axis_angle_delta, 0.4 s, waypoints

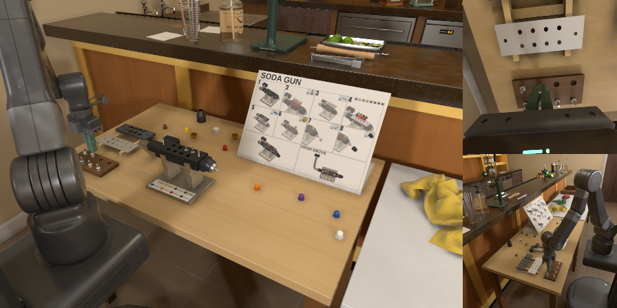R 368 311 828, 0 0 -100, -1 -100 0, 4. Base. Camera -220 -609 1416, 72 44 -54, 51 -86 -2

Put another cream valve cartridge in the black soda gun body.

position: 0.4 -2.0 9.2; rotation: 0.90 -0.43 0.07 0.2; gripper: 0.0
base: 0.0 0.0 0.0
